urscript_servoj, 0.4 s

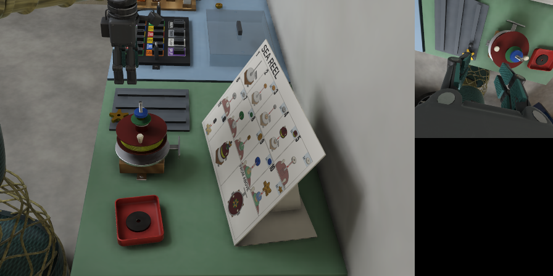R joints 146 12 67 103 -37 -76 56, 535 146 220, 0 -1 -100, 29 -96 1, 61. Torso joints 416. Camera 926 -758 881, -15 73 -67, 97 25 6
servoj([2.5480, 0.2075, 1.1655, 1.8049, -0.6469, -1.3235, 0.9707])
rq_move(117)
set_torso([0.416])

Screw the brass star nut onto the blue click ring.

servoj([2.5231, 0.1197, 1.1655, 1.8852, -0.6608, -1.1856, 1.0649])
rq_move(110)
